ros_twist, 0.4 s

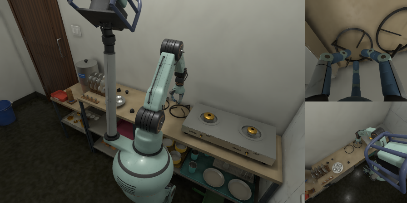R 483 58 117, 3 0 -100, 74 67 2, 30, tips 0 -23 146, 20 12 146, -19 11 146. Base. Camera -596 -346 917, 70 41 -58, 51 -86 1

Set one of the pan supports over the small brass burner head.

twist: {linear: {x: 0.002, y: 0.026, z: -0.010}, angular: {x: 0.00, y: 0.04, z: 0.14}}
gripper: {position: 0.030}
thumb: {thumb_x: 0.000, thumb_y: 0.000, thumb_z: 0.000}
index: {index_x: 0.000, index_y: 0.000, index_z: 0.000}
middle: {middle_x: 0.000, middle_y: 0.000, middle_z: 0.000}
cmd_vel: {linear: {x: 0.000, y: 0.000}, angular: {z: 0.000}}
